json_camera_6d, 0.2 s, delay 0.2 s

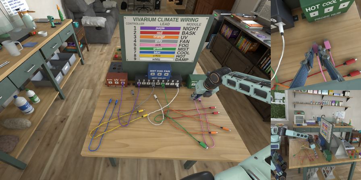R 390 46 853, 0 40 92, 100 2 -1, 17. Base. Camera 668, 0 -72 -70
{"arm": {"position": [0.390, 0.046, 0.853], "rotation": [0.022, -0.915, 0.403, 1.000, 0.022, -0.006], "gripper": 0.017}, "base": [0.000, 0.000, 0.000]}

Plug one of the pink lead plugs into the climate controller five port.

{"arm": {"position": [0.336, 0.008, 0.817], "rotation": [0.021, -0.914, 0.404, 1.000, 0.021, -0.006], "gripper": 0.000}, "base": [0.000, 0.000, 0.000]}
